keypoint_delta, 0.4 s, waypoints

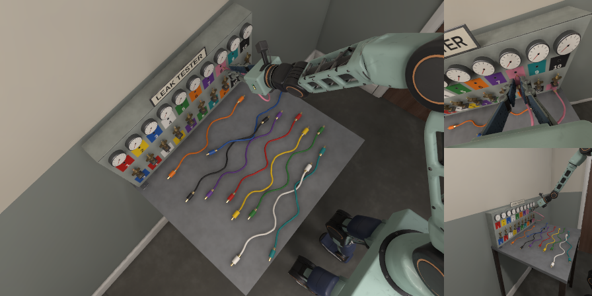R -37 730 547, -62 56 55, 67 0 75, 13. Base. Camera 938, -9 93 36, 100 10 0

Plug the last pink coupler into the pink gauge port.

R494498502509500510491500490 B501500501
